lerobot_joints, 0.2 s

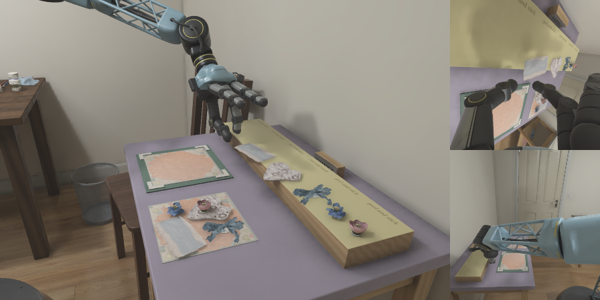R joints -65 84 -71 91 46 43 61, 804 126 79, 29 -60 -75, 33 -67 67, 29, tips 0 -27 176, 30 122 159, 0 25 178, -30 125 157. Torso joints 559. Base. Camera 708 -638 373, 10 90 -42, 99 -10 1
{"j1.pos": -64.9, "j2.pos": 84.4, "j3.pos": -70.7, "j4.pos": 91.4, "j5.pos": 46.1, "j6.pos": 42.9, "j7.pos": 61.5, "grip.pos": 19, "thumb_x.pos": 0.0, "thumb_y.pos": -27.3, "thumb_z.pos": 175.6, "index_x.pos": 30.3, "index_y.pos": 122.0, "index_z.pos": 159.4, "middle_x.pos": 0.0, "middle_y.pos": 25.5, "middle_z.pos": 178.1, "ring_x.pos": -30.3, "ring_y.pos": 124.7, "ring_z.pos": 156.8, "t1.pos": 559.3, "forward.pos": 0.0, "left.pos": 0.0, "turn_left.pos": 0.0}

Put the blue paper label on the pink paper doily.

{"j1.pos": -63.8, "j2.pos": 85.0, "j3.pos": -70.1, "j4.pos": 90.8, "j5.pos": 46.3, "j6.pos": 42.1, "j7.pos": 61.4, "grip.pos": 19, "thumb_x.pos": 0.0, "thumb_y.pos": -27.7, "thumb_z.pos": 175.7, "index_x.pos": 30.3, "index_y.pos": 126.0, "index_z.pos": 155.5, "middle_x.pos": 0.0, "middle_y.pos": 25.2, "middle_z.pos": 178.2, "ring_x.pos": -30.3, "ring_y.pos": 125.1, "ring_z.pos": 157.3, "t1.pos": 559.3, "forward.pos": 0.0, "left.pos": 0.0, "turn_left.pos": 0.0}
